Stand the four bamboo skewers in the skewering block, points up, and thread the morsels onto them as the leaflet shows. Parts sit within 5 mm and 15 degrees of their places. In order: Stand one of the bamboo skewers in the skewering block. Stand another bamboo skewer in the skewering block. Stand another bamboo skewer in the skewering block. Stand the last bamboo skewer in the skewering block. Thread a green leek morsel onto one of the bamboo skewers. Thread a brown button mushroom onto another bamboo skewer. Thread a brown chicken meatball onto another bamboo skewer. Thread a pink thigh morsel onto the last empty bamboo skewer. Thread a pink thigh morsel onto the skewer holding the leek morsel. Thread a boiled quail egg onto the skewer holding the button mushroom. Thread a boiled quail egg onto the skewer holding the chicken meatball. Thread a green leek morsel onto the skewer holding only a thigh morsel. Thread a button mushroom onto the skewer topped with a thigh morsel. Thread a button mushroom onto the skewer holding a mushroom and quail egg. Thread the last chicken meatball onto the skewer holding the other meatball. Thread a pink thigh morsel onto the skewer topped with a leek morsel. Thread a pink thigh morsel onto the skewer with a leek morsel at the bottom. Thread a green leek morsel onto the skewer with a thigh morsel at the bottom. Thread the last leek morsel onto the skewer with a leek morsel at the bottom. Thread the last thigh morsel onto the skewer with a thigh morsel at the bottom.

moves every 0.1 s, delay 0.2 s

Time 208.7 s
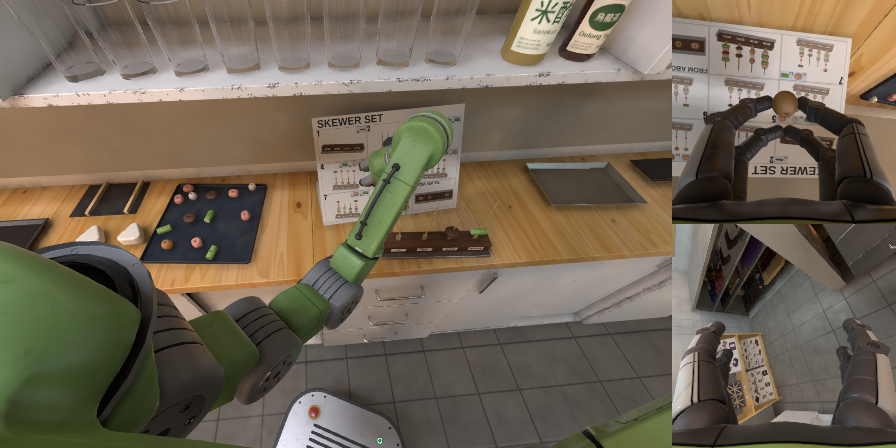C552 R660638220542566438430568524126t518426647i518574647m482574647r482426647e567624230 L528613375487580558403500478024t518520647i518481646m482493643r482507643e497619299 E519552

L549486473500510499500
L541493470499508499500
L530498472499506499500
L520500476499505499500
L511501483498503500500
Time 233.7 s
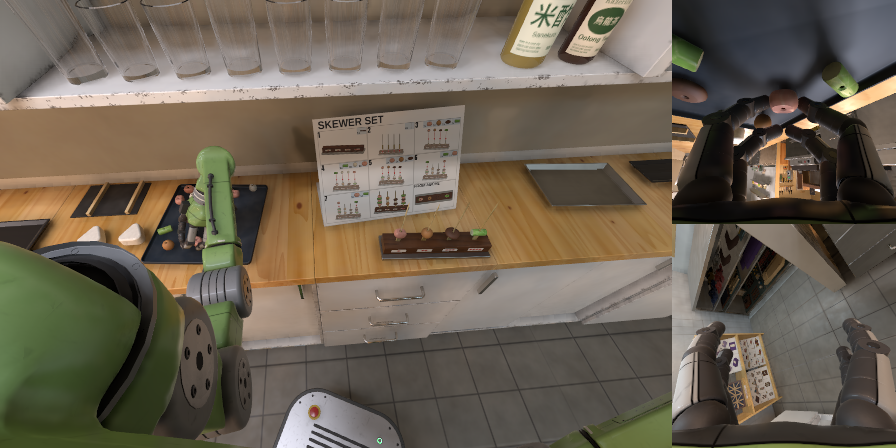C552 R660639220542566438430568524126t518426647i518574647m482574647r482426647e568626231 L401654354450582471550500414027t518521646i518478647m482491643r482509643e448617298 E519552

L551478505500519500500t500490497i500515495m500502499r500498499
Re500501500 L560479506500524500500e524488480
L564480506499526500500
L565480506499526500500r500499500
L565481505500525500500
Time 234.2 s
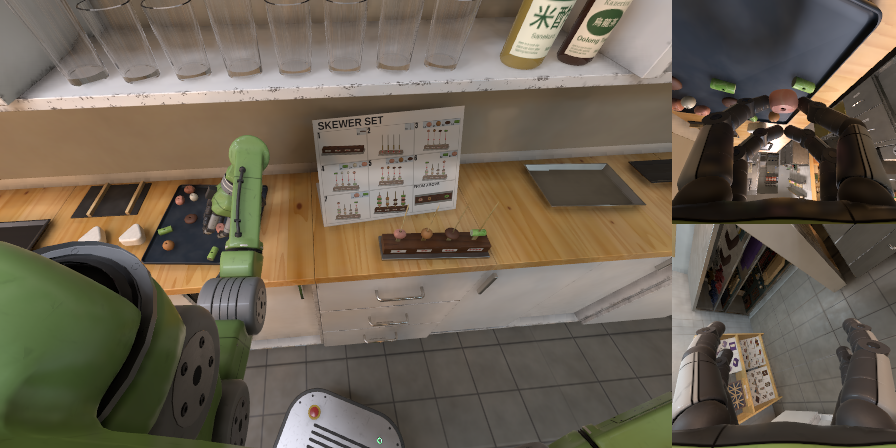C552 R660640220542566438430568524126t518426647i518574647m482574647r482426647e568628231 L423642357443582489520501402027t518521646i518478647m482493642r482508642e456613291 E519552

L565481505500524500500
L565481504500524500500
L565480503500523500500
L565479501500523500500
L564478501500522499500
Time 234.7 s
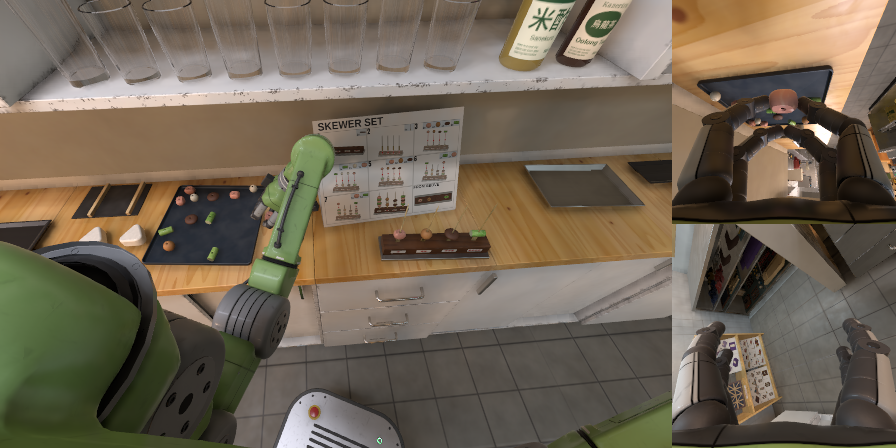C552 R660640220542566438430568524126t518426647i518574647m482574647r482426647e568628231 L457632361443581515475501403027t518521646i518478647m482493642r482508642e467610285 E519552

L564477501500521499500
L564477501500521499500
L564476500500521499500
L563476499499520499500
L563477498499520499500
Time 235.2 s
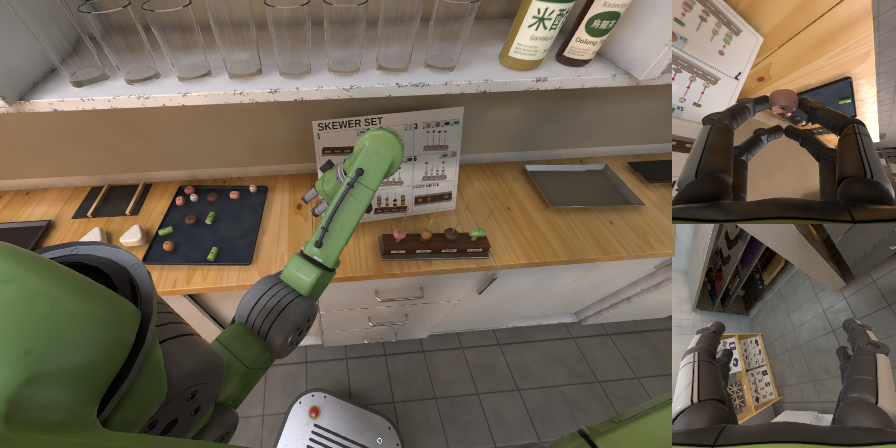C552 R660640220542566438430568524126t518426647i518574647m482574647r482426647e568628231 L491621362453581535440500420027t518521646i518478647m482493642r482508642e477604285 E519552

L564478498500520499500
L565479498500520499500
L565482498500520499500
L566486497500520499500
Re501501500 L566489496500520499500e531490503
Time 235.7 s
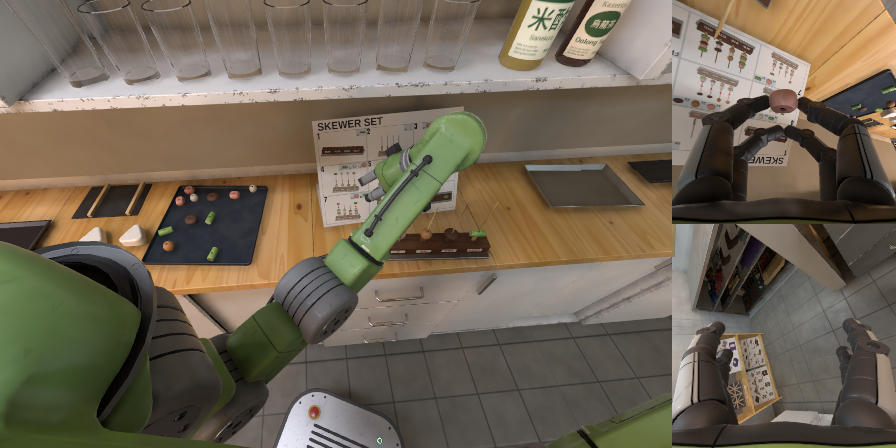C552 R660640220542566438430568524126t518426647i518574647m482574647r482426647e567628231 L526610362468582548416499445027t518521646i518478647m482493642r482508642e492596288 E519552

L567492496500521499500e531490502
Re501499500 L566496496500520498500e531492502
L567498495500520498500e530491502
L566499495500520498500
L562502495501519499500
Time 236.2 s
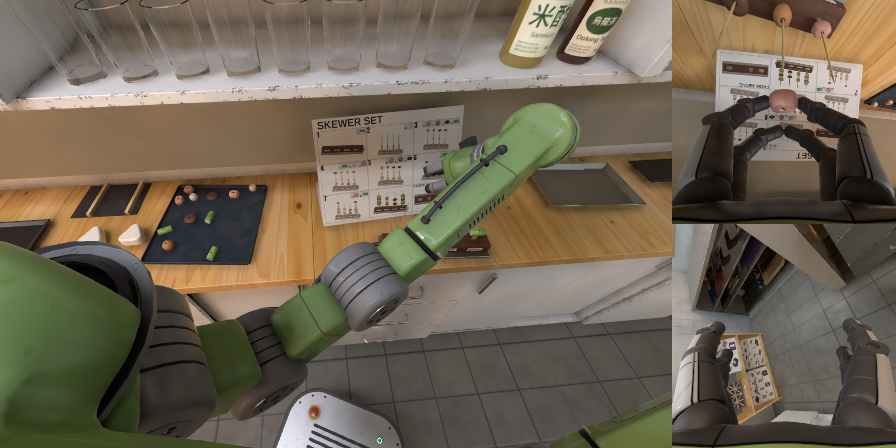C552 R660639220542566438430568524126t518426647i518574647m482574647r482426647e567627231 L561605360486582555403498477027t518521646i518478647m482493642r482508642e509589290 E519552

L556502496501517498500
L545502496501515498500
L533501496501512498500
L521501497500508498500
L512501498500505498500
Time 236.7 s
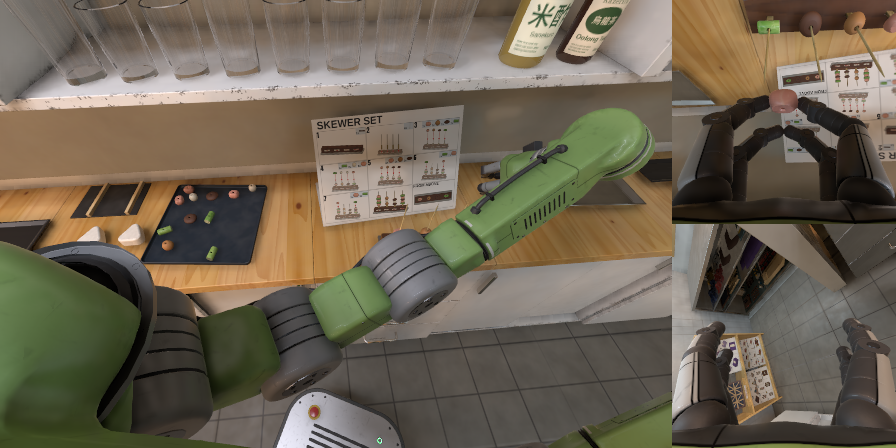C552 R659639220542566438430567524126t518426647i518574647m482574647r482426647e567627231 L590606358502582557400498506026t518521646i518478647m482493642r482508642e523582290 E519552

L505500499
hold
hold
hold
hold
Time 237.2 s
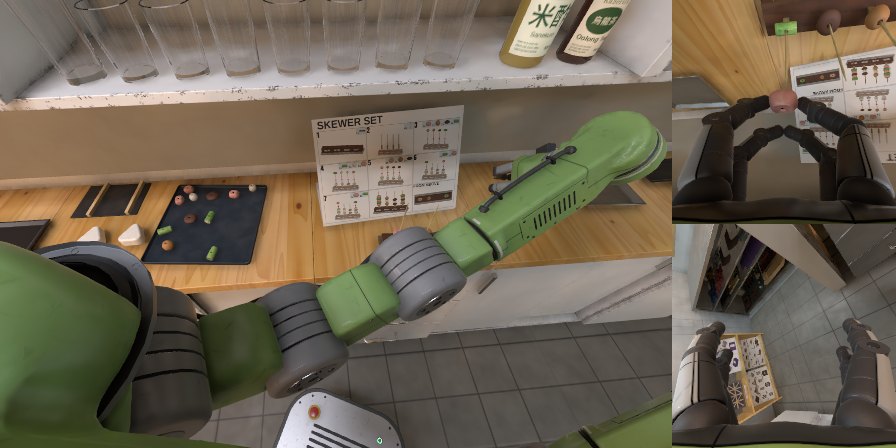C552 R660639220542566438430568524126t518426647i518574647m482574647r482426647e567627231 L595607358506582557401500511026t518521646i518478647m482493642r482508642e525581290 E519552

hold
L497499500
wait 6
L498502500
L498504501
L498506501
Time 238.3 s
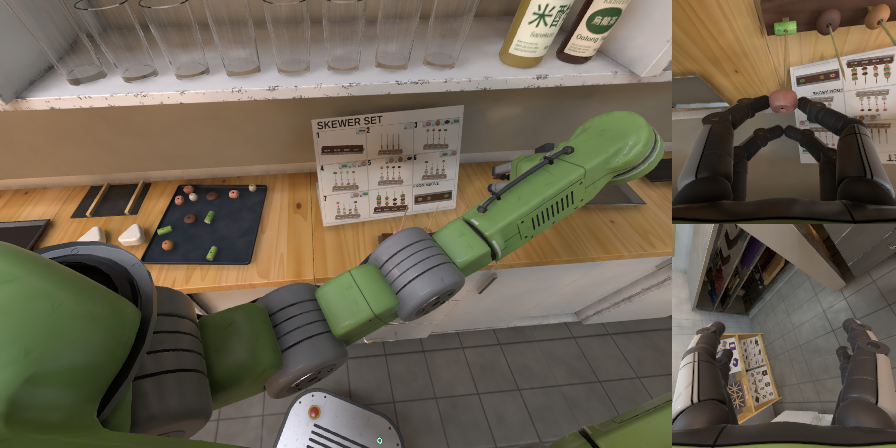C552 R660639220542566438430567524126t518426647i518574647m482574647r482426647e567627231 L595607358506582557401500511026t518521646i518478647m482493642r482508642e525581290 E519552

L498507501
L498507500
L498506500
L498504499
L498504499
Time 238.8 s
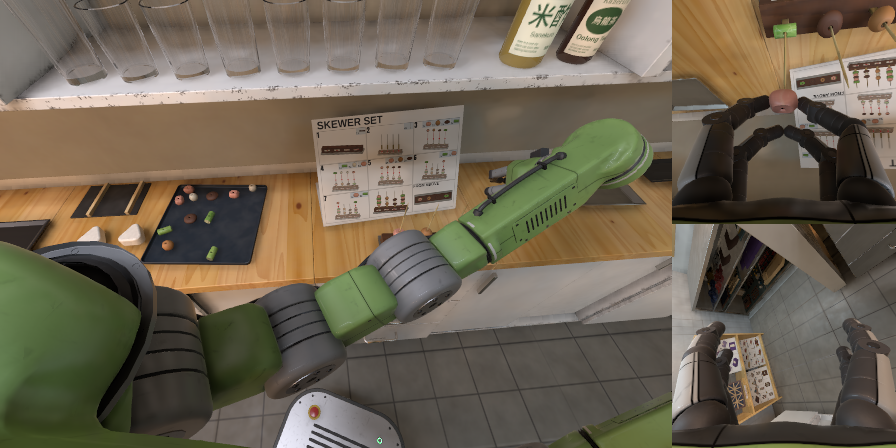C552 R660639220542566438430567524126t518426647i518574647m482574647r482426647e567627231 L595610359506582557401500511026t518521646i518478647m482493642r482508642e525583290 E519552

hold
hold
hold
L498505499
L498514499
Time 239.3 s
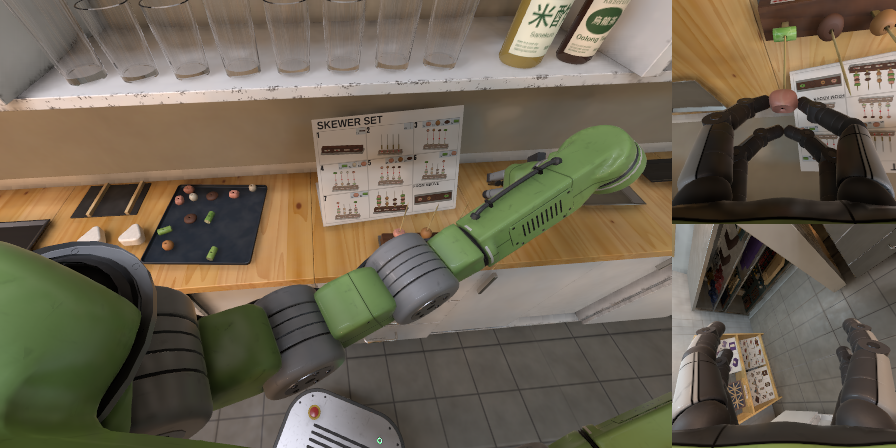C552 R660639220542566438430567524126t518426647i518574647m482574647r482426647e567627231 L595612359506582557401500511026t518521646i518478647m482493642r482508642e524584290 E519552

L498524498
L499531498
L499536498
L499537498
L499532498
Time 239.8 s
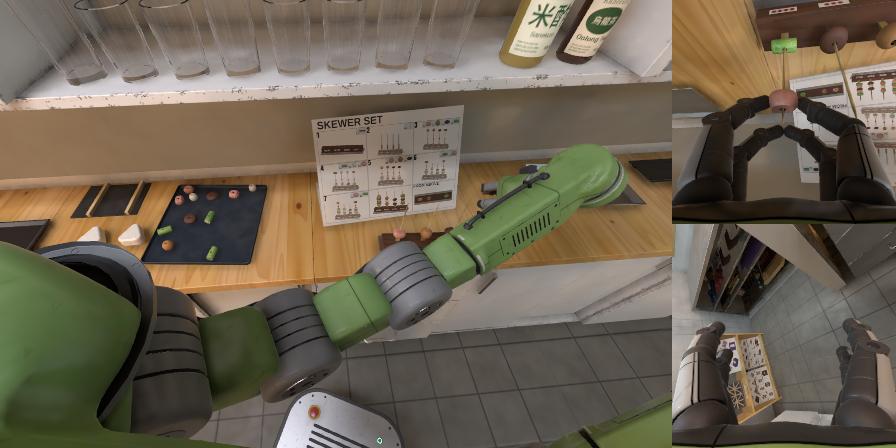C552 R660639220542566438430567524126t518426647i518574647m482574647r482426647e567627231 L595621358506582557401500511026t518521646i518478647m482493642r482508642e524590290 E519552

L498526498t500493498i499512496
L498518498t500498500i500504499
L498511499t500501500i500499500m500499500r500501500
Lt500501500m500498500r500502500
Lt500501499i500498500m500497500r500503500
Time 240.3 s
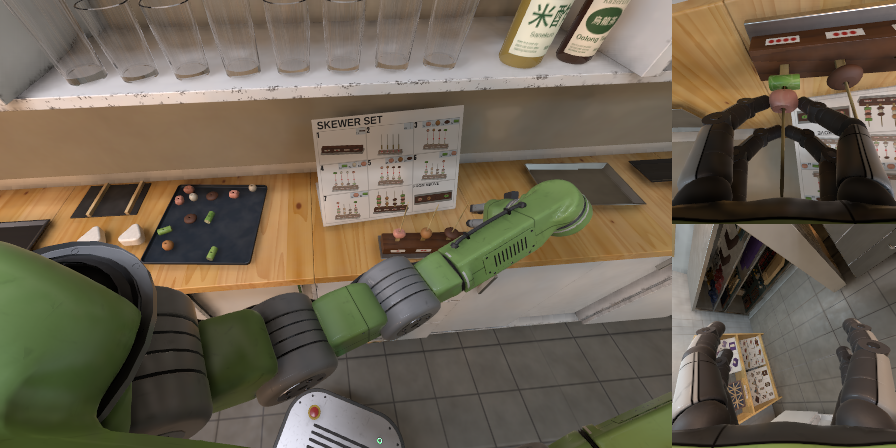C552 R660639220542566438430567524126t518426647i518574647m482574647r482426647e567627231 L595637358506582557401500511027t518521647i518478647m482493642r482508642e522597288 E519552

L499499499t500502499i500498499m500497500r500503500
Lt500506500i500494500m500491502r500509502
Lt500506500m500485503r500514503
Lt500503500i500497500m500485503r500514503
Li500499500m500489502r500511502
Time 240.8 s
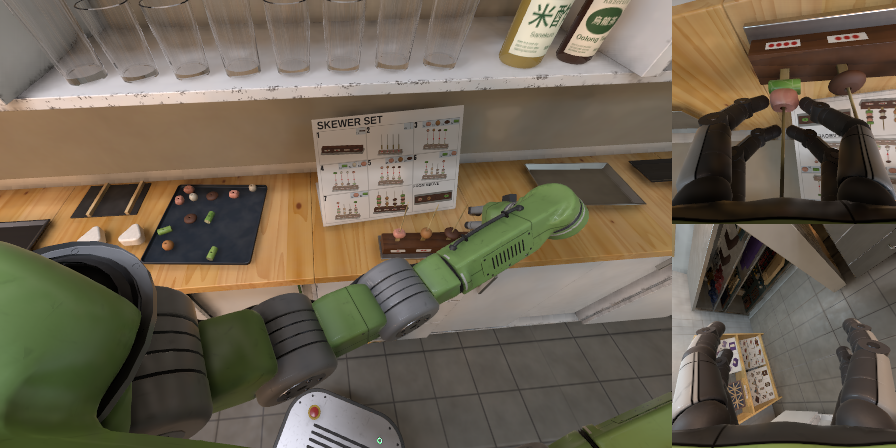C552 R660639220542566438430567524126t518426647i518574647m482574647r482426647e567627231 L595638358506582557401500511034t518525646i518475646m482489643r482512643e522598288 E519552

L498499498m500494501
L497496488m500496501r500504501
L497491476t500498501i500502500m500500501r500500501
L494484464501499500500t500498500i500504499m500503500r500497500
L491478458502497499500t500495499i500510498m500510498r500490498
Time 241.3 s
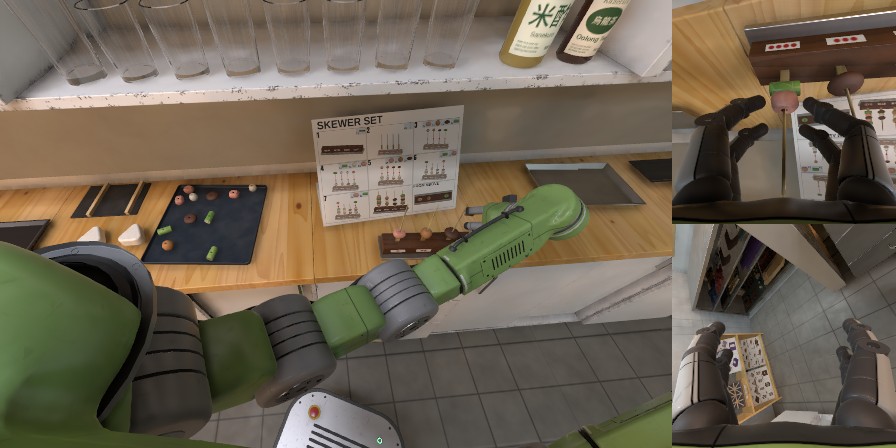C552 R660639220542566438430567524126t518426647i518574647m482574647r482426647e567627231 L595638356507582557401500512041t518528646i518472647m482473646r482527646e521599287 E519552

Re501501500 L483471461504495498500t500499500i500502500m500502500r500498500e489505477
L474466472505492497500i500499501m500498501r500502501
L462465489504489497500i500496501
L451468504503487498500
L443471515503486499500m500499500r500501500
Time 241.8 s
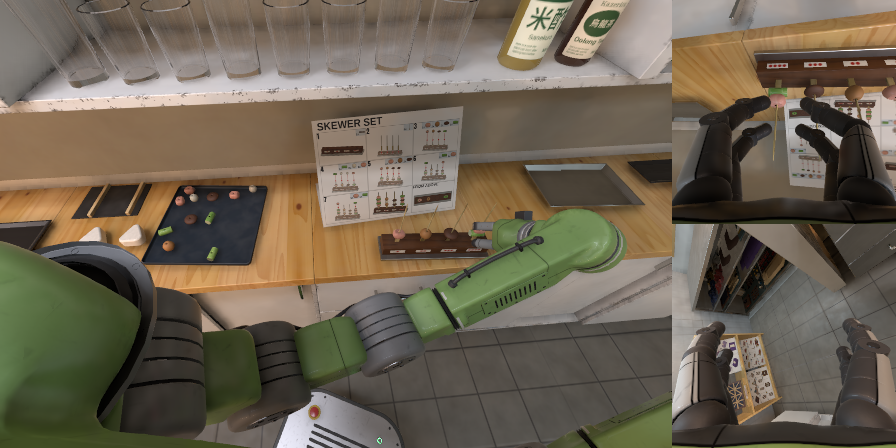C552 R660640220542566438430568524126t518426647i518574647m482574647r482426647e567628231 L588627339506578562400503506033t518525646i518476646m482477646r482523646e515605277 E519552

L440475520502485499500
L439479523502485499500
L439482525502484500500
L438486527502484500500
L438491528502484500500
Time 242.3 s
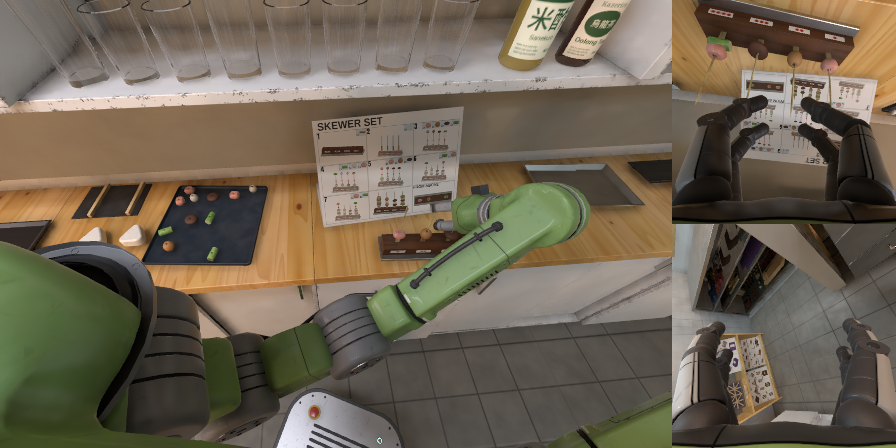C552 R660640220542566438430567524126t518426647i518574647m482574647r482426647e567628231 L560613345495576565402508483036t518526647i518474646m482474647r482526647e504607278 E519552

L437496528502484500500
L437501527502484501500
L437507526502484501500
L436511525502484502500
L437514524501484502500
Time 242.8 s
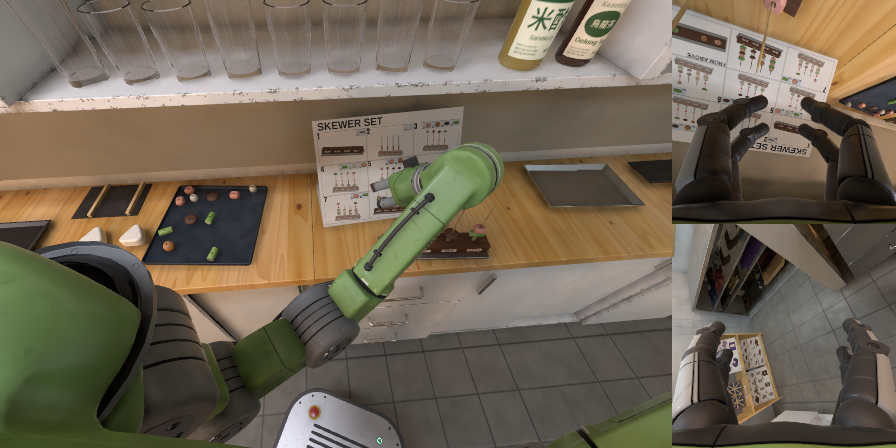C552 R660640220542566438430567524126t518426647i518574647m482574647r482426647e568628231 L529609360478574564410510458036t518526647i518474646m482474647r482526647e492609283 E519552

L437517523500484501500
L438519523499485501500
L439519523499485501500
L440519523499485501500
L440520525499486500500
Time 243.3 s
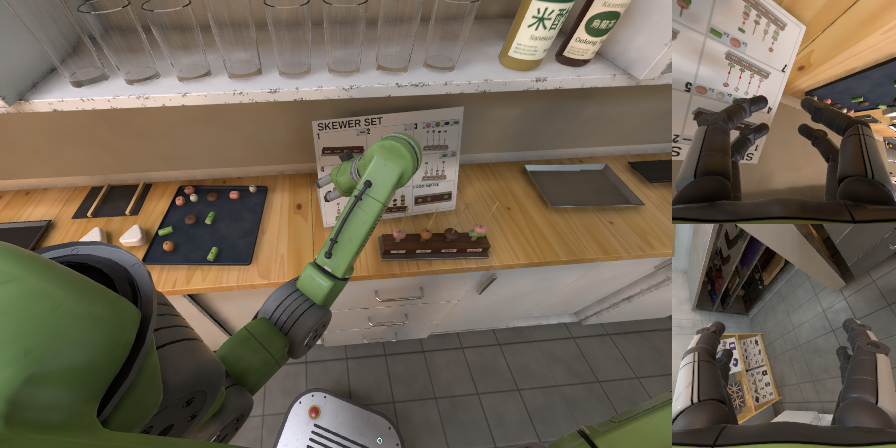C552 R660640220542566438430567524126t518426647i518574647m482574647r482426647e568628231 L496617372461573556424509435036t518526647i518474646m482474647r482526647e481615287 E519552

L441521527498486499500
L442521529497486499500
L443521532497485499500
L445521535497485498500
L448521538496486497500
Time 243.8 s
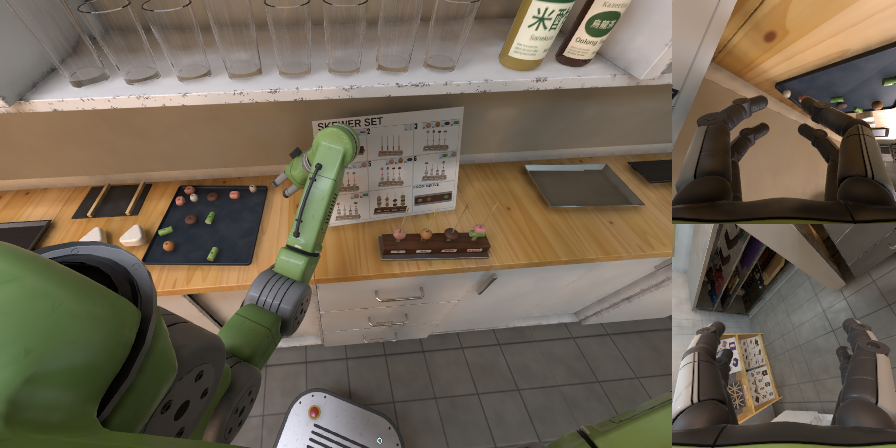C552 R660640220542566438430567524126t518426647i518574647m482574647r482426647e568628231 L466628386448575541444506418036t518526647i518474646m482474647r482526647e473618297 E519552

L450521540496487497500
L453519537497488497500
L458517531498490497500
L467515523499492497500
L476514515500494498500
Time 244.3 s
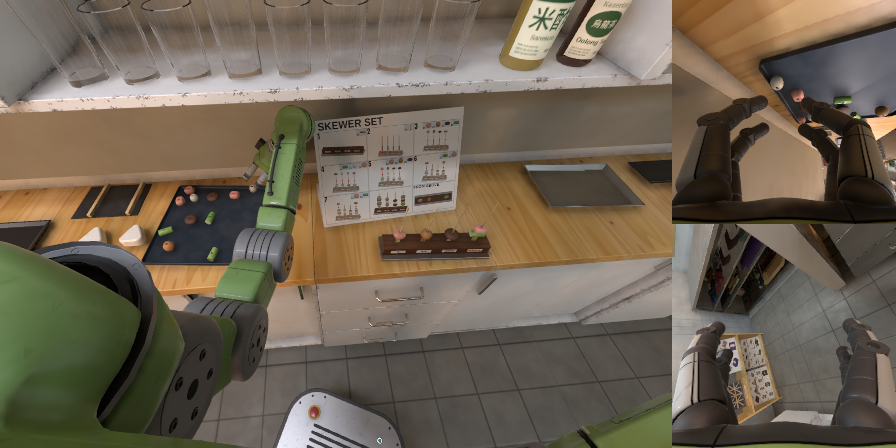C552 R660640220542566438430568524126t518426647i518574647m482574647r482426647e568628231 L439640404443580520467500406036t518526647i518474646m482474647r482526647e465610318 E519552

L486512507
L495509502501499499500
L500505499
L500501499
hold
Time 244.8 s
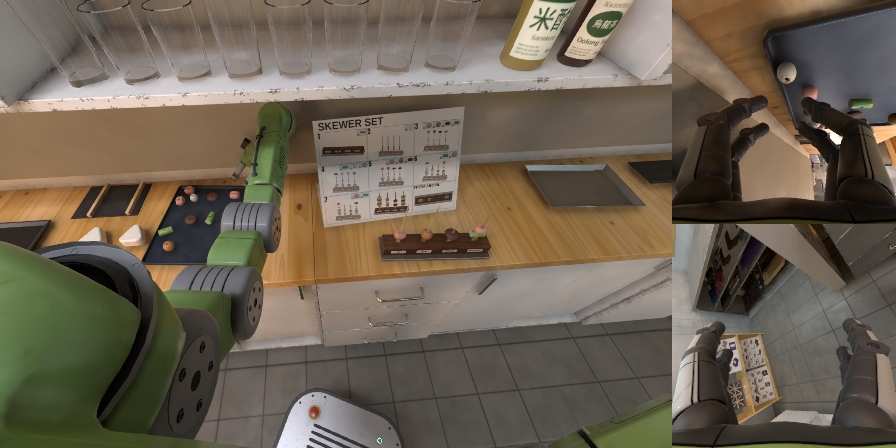C553 R660640219542566438430568524126t518426647i518574647m482574647r482426647e568628230 L429647412444582513477500403036t518526647i518474646m482474647r482526647e460604326 E519552

hold
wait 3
L501500499
hold
hold
hold
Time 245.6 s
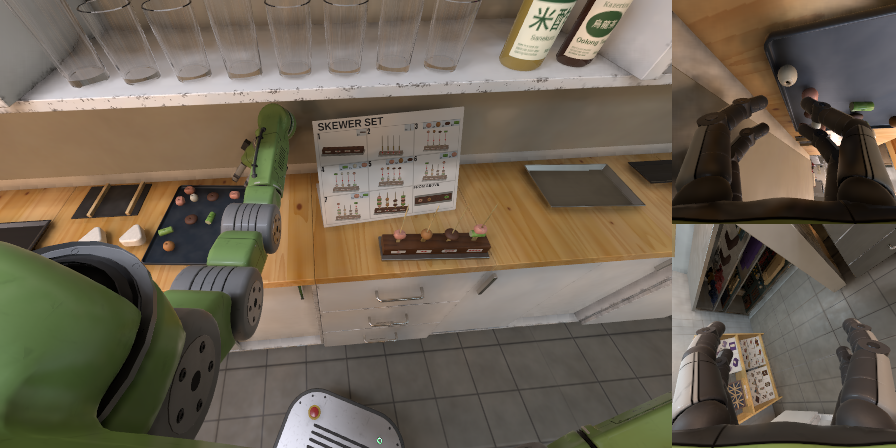C552 R660640220542566438430568524126t518426647i518574647m482574647r482426647e568628231 L429648412444582514476500403036t518526647i518474646m482474647r482526647e460604326 E519552

hold
L500499498
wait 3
L500499499500506500500
L500500499500512500500
L500502498500518500500
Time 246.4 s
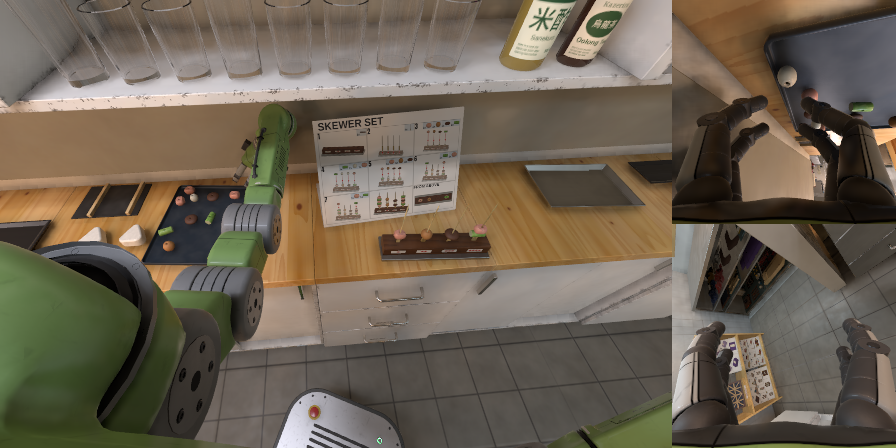C552 R660640219542566438430568524126t518426647i518574647m482574647r482426647e568628231 L429648412444582514476500403036t518526647i518474646m482474647r482526647e460604326 E519552

L501503499500523500500
L501504499500526500500
L501503499500528500500
L500504499500529500500
L500504499500529500500
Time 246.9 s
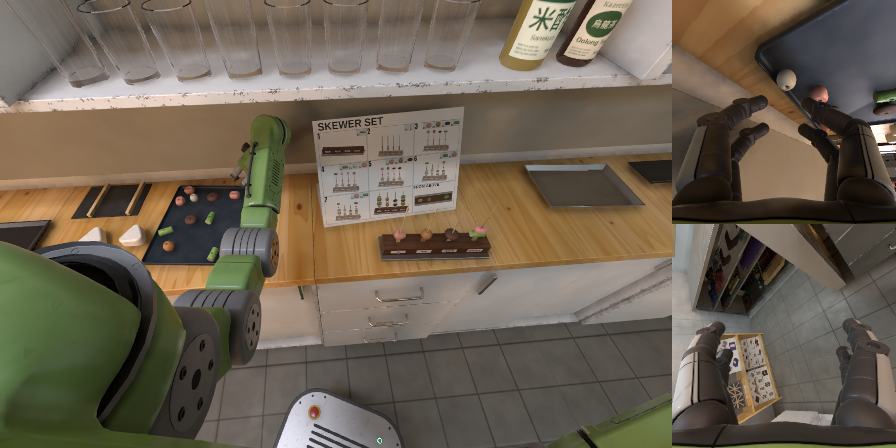C552 R660640220542566438430568524126t518426647i518574647m482574647r482426647e568628231 L430649412452582531445500416036t518526647i518474646m482474647r482526647e458614317 E519552

L500504499500529500500
L499503499501529499500
L499505499501528499500
L499504499500527500500
L500504499500525500500
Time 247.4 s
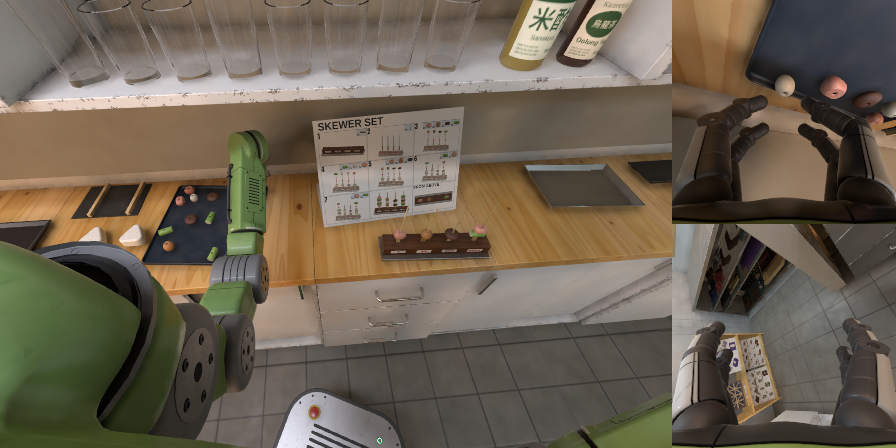C552 R660640220542566438430568524126t518426647i518574647m482574647r482426647e568628231 L431651413474582551410500456036t518526647i518474646m482474647r482526647e453622307 E519552

L500505499500521500500
L499507500500515500500
L499508500500509500500t500497500i500502500m500503500r500497500
L500508499t500492500i500508500m500509500r500491500
L500507498t500494500i500506500m500506500r500494500
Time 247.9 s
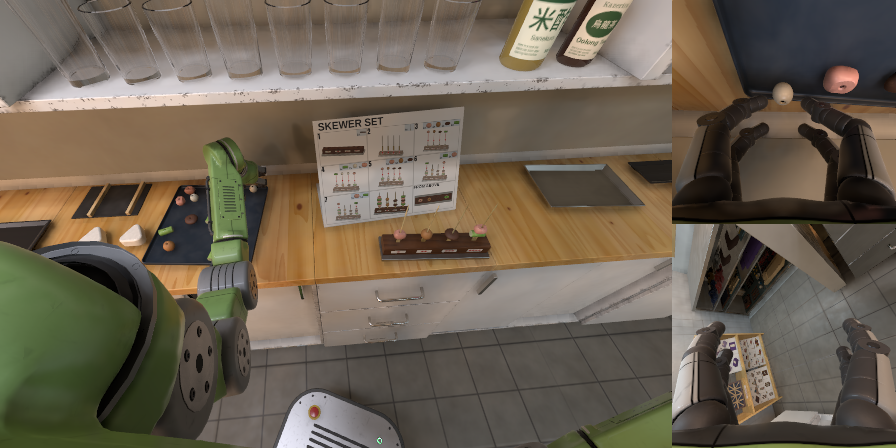C552 R660640220542566438430568524126t518426647i518574647m482574647r482426647e568628231 L431654413496582557400499494036t518526647i518474646m482474647r482526647e448624305 E519552

L500504499t500496499i500507499m500507498r500493498
L500502499t500498500i500501500m500502500r500498500
Lt500496500i500504500m500505500r500495500
Lt500501501i500499501m500503501r500497501
L500499499t501499499i500503499m500502499r500498499
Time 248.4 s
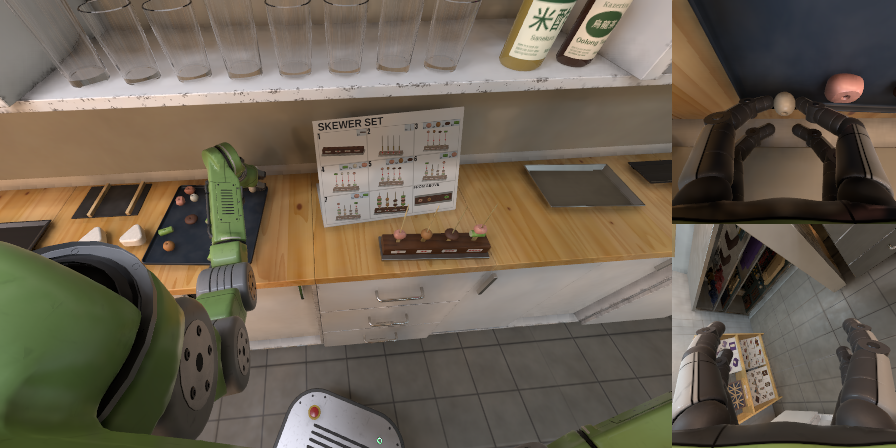C552 R660640220542566438430568524126t518426647i518574647m482574647r482426647e568628231 L431658413498582557400500498022t518519646i518481646m482482646r482518646e448625304 E519552

Lt501495498i500508497m500505497r500495497
Lt500491496i500513495m500510495r500490495
Lt500493497i500510496m500507497r500493497
L500497499t500497499i500503499m500498501r500502501
L500487499
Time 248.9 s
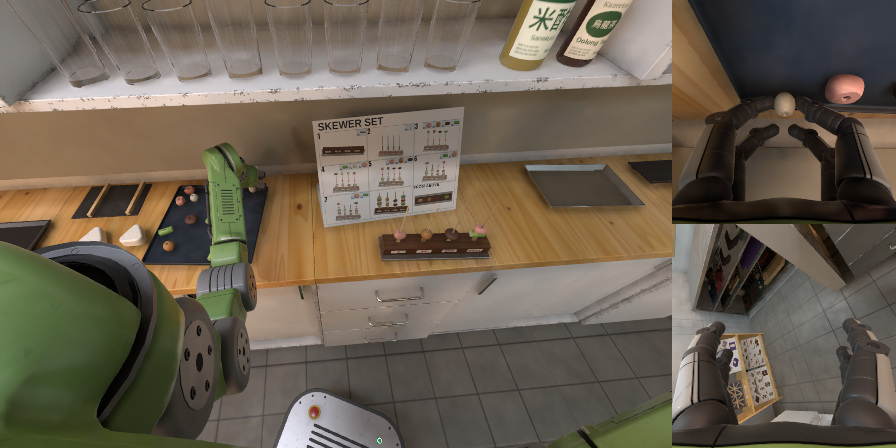C552 R660640220542566438430568524126t518426647i518574647m482574647r482426647e568628231 L431658413498582557400500498019t519518646i518482646m482489644r482511644e448625304 E519552

L503476497
L514470490t500496499i500505499m500499500r500501500
L527471481i500506499m500501500r500499500
L538473472t500495498i500507498m500503499r500497499
L546475466500499500500t500494498i500509497m500504499r500496499
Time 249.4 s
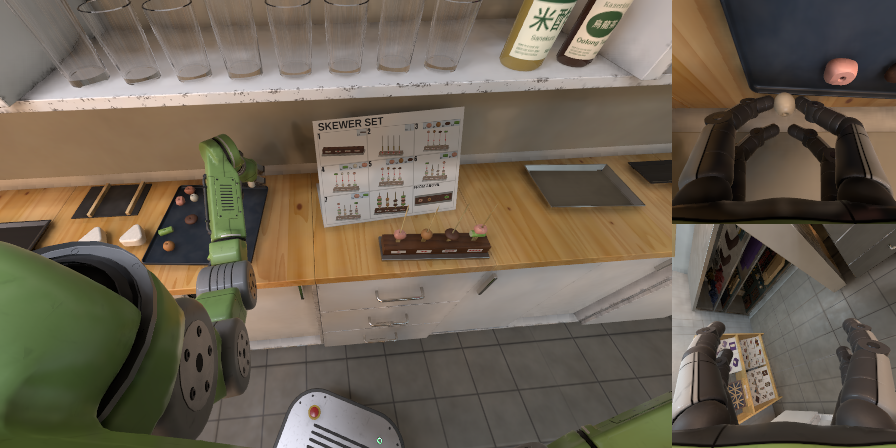C552 R660640220542566438430568524126t518426647i518574647m482574647r482426647e568628231 L434650411498582557400500498020t519518646i518482646m482487645r482513645e449623304 E519552

L550476463t500493498i500510497m500505499r500495499
L551476463500499500500t500492497i501511496m500505498r500495498
L551477465t500491497i501512496m500505498r500495498
L552477466500499499500i501512496
L554477468t500490497i501513496r500496499
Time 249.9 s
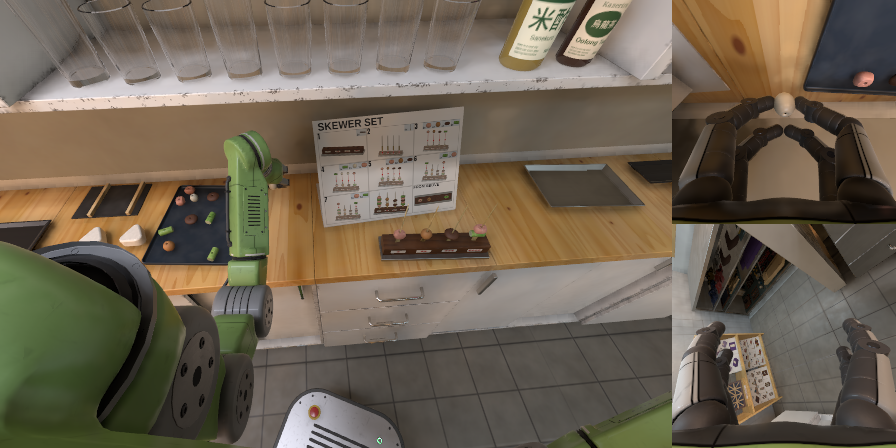C552 R660640220542566438430568524126t518426647i518574647m482574647r482426647e568628231 L457637395497581558400499496019t519517646i518483646m482492643r482508643e458627293 E519552

L555477470i501513496m500503499
L556477473
L558476476
L559476481
L559475484
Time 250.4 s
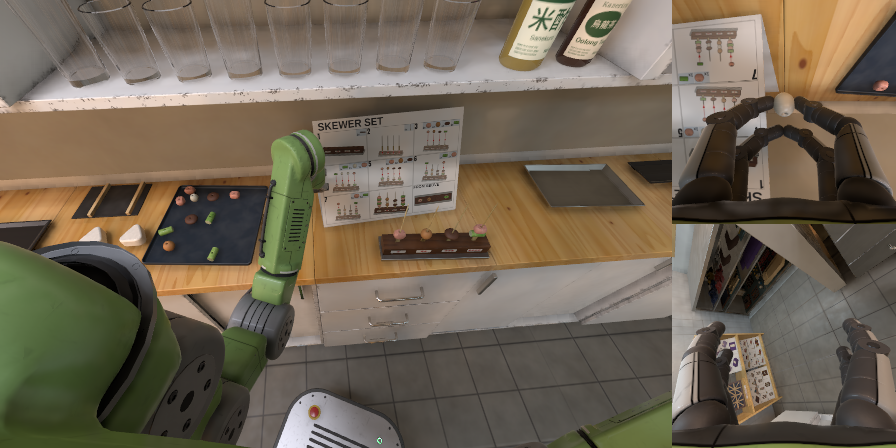C552 R660640220542566438430568524126t518426647i518574647m482574647r482426647e568628231 L485625379497581559400500495018t519517646i518482646m482493643r482506643e468624287 E519552

L560476486t500494498i501510497m500500501r500501500
L560477486499501499500t500496499i501506499m500496502r500504502
L561479487i501506498
L561482487i501507498m500498500r500502501
L562486487500501499500t500494498i501509497m500501499r500499499
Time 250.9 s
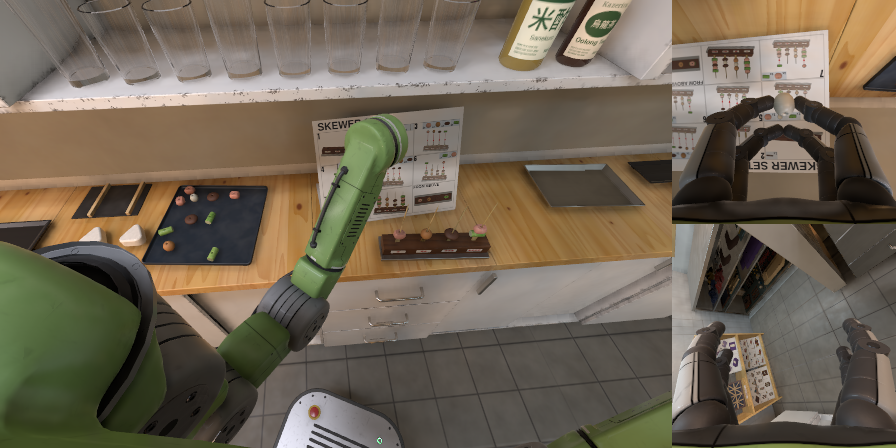C552 R660640220542566438430568524126t518426647i518574647m482574647r482426647e568628231 L516613370497582558400499495019t519517647i518482646m482492644r482508644e483614290 E519552

L562491486t500493498i501510497m500503499r500498499
L563495486500502499500t500492497i502511496m500504498r500497498e537480499
L562498486t500491496i502512495m500504498r500496498e536481498
L557500487t499490496i502514495m500505498r500495498e533482498
L551502488i502513495
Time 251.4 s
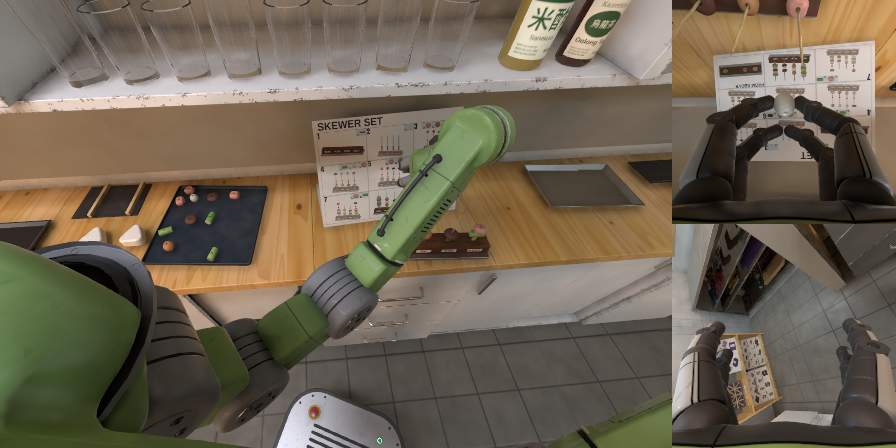C552 R660640220542566438430568524126t518426647i518574647m482574647r482426647e567628231 L550607364497582557400499496019t519517647i518482646m482492644r482508644e503603291 E519552

L539502490500502499500i502513496m500503499
L529502492i502513496m500503499
L518502495i502513496
L510501497i502514495
L503500499t501492497i502512496m500501499r500499499
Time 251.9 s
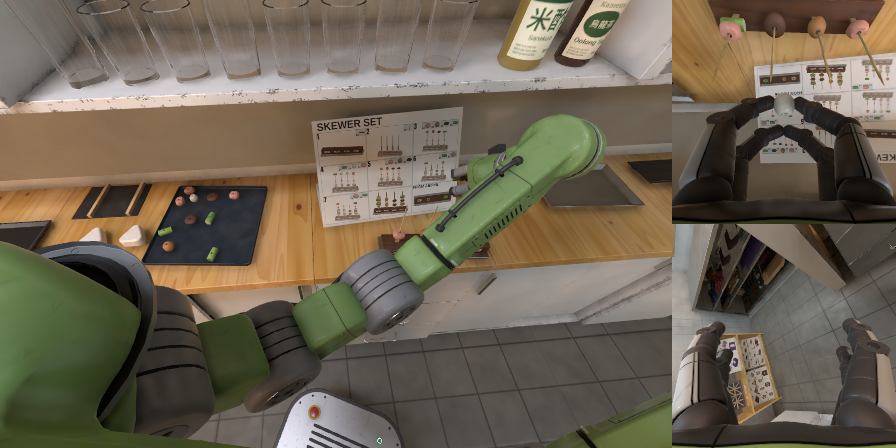C552 R660640220542566438430567524126t518426647i518574647m482574647r482426647e567628231 L574607358498582557400499497018t518517646i518483646m482493643r482506643e516594290 E519552

Lt501495498i502507498m500497501r500503501
Lt500496498i502506498m500496501r500504501
Li502506498
Li502506498m500498501r500502501
Lt500495499i502506498
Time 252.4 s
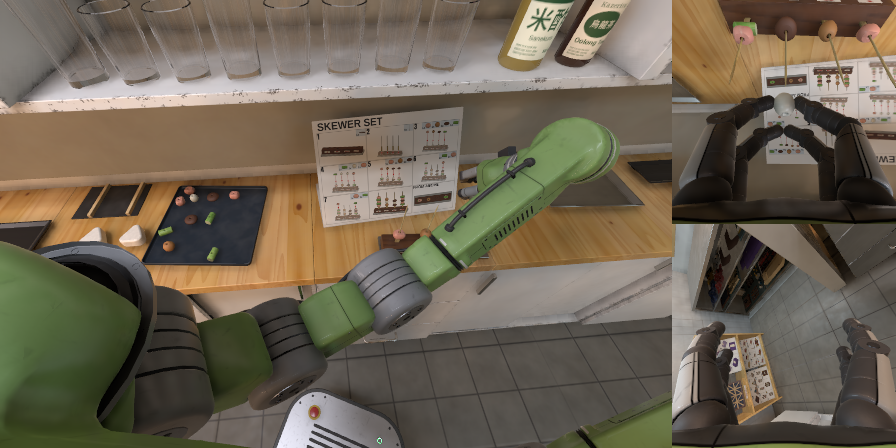C552 R660640220542566438430568524126t518426647i518574647m482574647r482426647e567628231 L577608357499582557400500498019t518517646i518482647m482491644r482508644e518594290 E519552

Li502506498
L497499500i502506498
Li502506498
Li502506498
Li502506498
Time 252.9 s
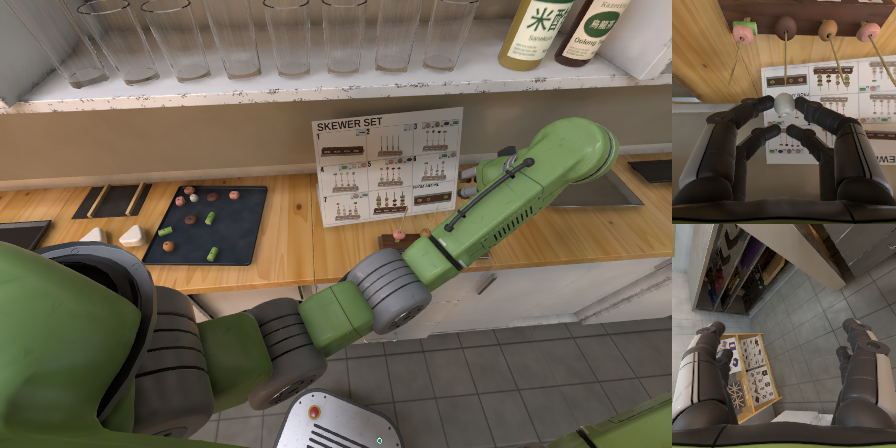C552 R660640220542566438430567524126t518426647i518574647m482574647r482426647e567628231 L577608358499582557400500498019t518517647i518482647m482489645r482511645e518594290 E519552

Li502506498
Li502506498
Li502506498
Li502506498
Li502506498
Li502506498
Li502506498
Li502506498
L499501499i502506498
L499504500i502506498
L499506500i502506498
L499507500i502506498
L499508499i502506498
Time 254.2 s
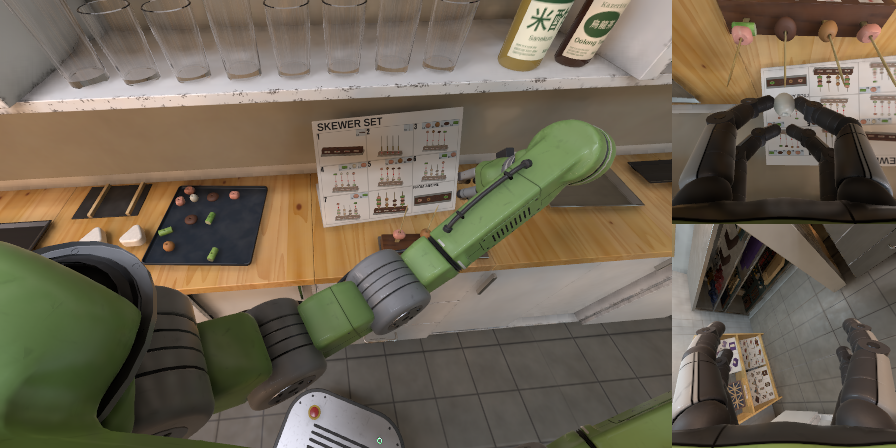C552 R660640220542566438430567524126t518426647i518574647m482574647r482426647e567628231 L577609358499582557400500498019t518517647i518482647m482489645r482511645e518594290 E519552

L498507499i502506498
L498505499i502506498
L498504499i502506498
L499503499i502506498
Li502506498
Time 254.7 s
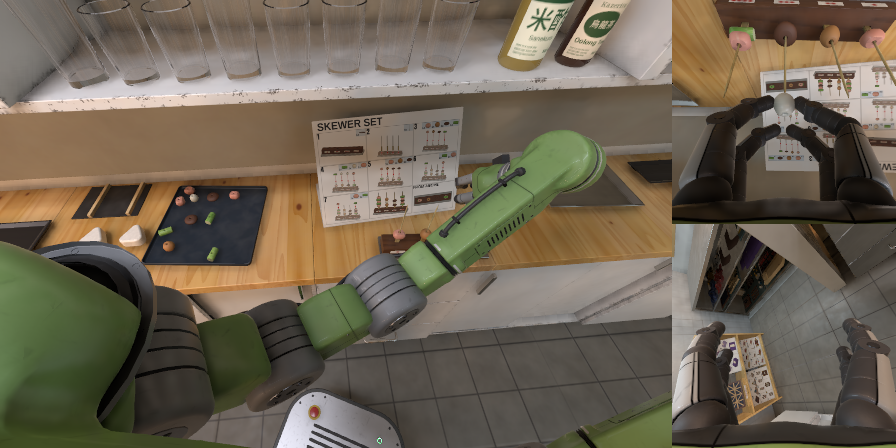C552 R660640220542566438430567524126t518426647i518574647m482574647r482426647e567628231 L577613358499582557400500498019t518517647i518482647m482489645r482511645e517597289 E519552

Li502506498
Li502506498
Li502506498
Li502506498
Li502506498
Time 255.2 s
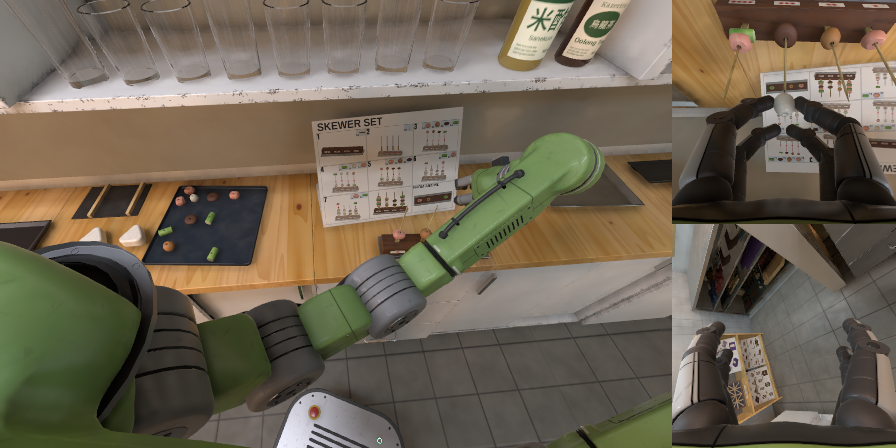C552 R660640220542566438430567524126t518426647i518574647m482574647r482426647e567628231 L577614358499582557400500498019t518517647i518482647m482489645r482511645e517597289 E519552

L498503499i502506498
L498509499i501506498
L498519499i501506498
L499528499i501506498
L499534499i501506498
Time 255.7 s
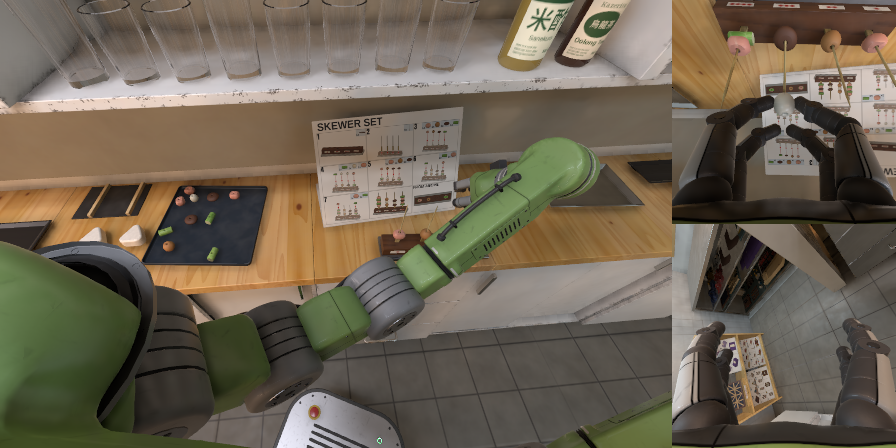C552 R660640220542566438430567524126t518426647i518574647m482574647r482426647e567628231 L577616358499582557400500498019t518517647i518482647m482489645r482511645e517598289 E519552

L499537498i501506498
L499535498i501506498
L499530499i501506498
L498522499t500498499i501503499
L498515499t500499500i500501500
